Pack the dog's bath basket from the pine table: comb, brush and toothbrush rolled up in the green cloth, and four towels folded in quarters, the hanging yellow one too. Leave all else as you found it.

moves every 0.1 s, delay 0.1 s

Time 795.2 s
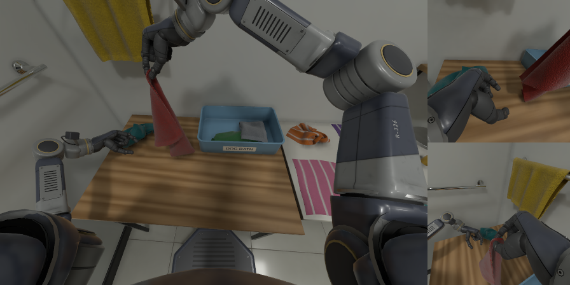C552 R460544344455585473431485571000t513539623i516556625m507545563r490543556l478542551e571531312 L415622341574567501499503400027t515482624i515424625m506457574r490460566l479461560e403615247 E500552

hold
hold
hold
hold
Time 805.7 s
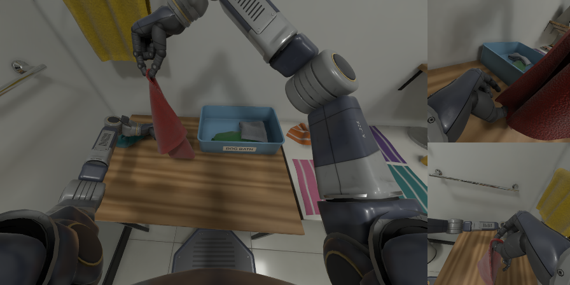C552 R462541340476587458405488528000t515538623i516556625m507545563r490543556l478542551e555536315 L450631358572556459447506415021t515478624i515428625m506457575r490460567l479461560e408605282 E500552

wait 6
Lt500498500r500500499
Lt500494499i500505499m500500498r500500498l500500499
Lt500499500i500500501m500500499r500500499l499500500
Lt500495499i500504499m500500499l500500499
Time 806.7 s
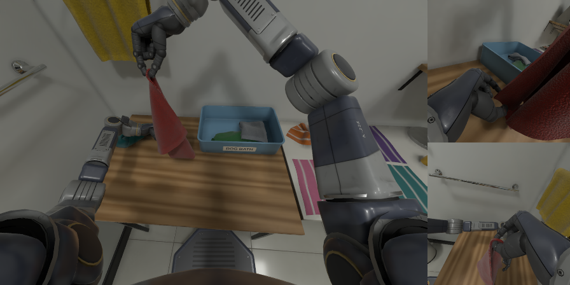C552 R462541340476587458405488528000t515538623i516556625m507545563r490543556l478542551e555536315 L450631358572556459447505415017t515475624i515430625m506456574r490460565l479461559e408605281 E500552

Lt500501501i500500501m500500501r500500501l500500501
Lt500497500i500504500m499500500l501500500
Lt500500501i500501501m500500501l500500501
L502499499t500497500i500503500
Lt500493498i500507498m500500498r500500498l500499498
Lt500498499i500503499m500499500r500500499l501500500
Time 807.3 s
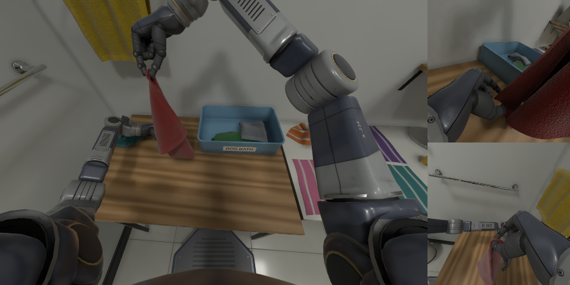C552 R462541340476587458405488528000t515538623i516556625m507545563r490543556l478542551e555536315 L451631358572556459447505415014t515473624i516432626m506457574r490460566l479461560e408605281 E500552

Lt500495499i500505499m500500499l500500499
Lt500502501i500498501m500500501r500500501l500500501
Lt500497500i500503500m500500499r500500499l500500499
Lt500503501i500497501m500500501r500500501l500500501
Lt500498500i500503500r500499500l501500500
L501499500t500500501i500501501r500500501l500500501
Lt500497499i500503499
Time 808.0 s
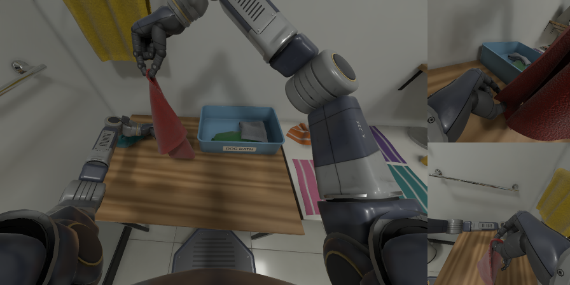C552 R462541340476587458405488528000t515538623i516556625m507545563r490543556l478542551e555536315 L451631358572556458447505415007t515469624i516437625m506457574r490460566l479461559e408605281 E500552

L502499499t500501500i499500500
Lt500498500i500502500
Lt500498500i500503500
Lt500499500i500502500
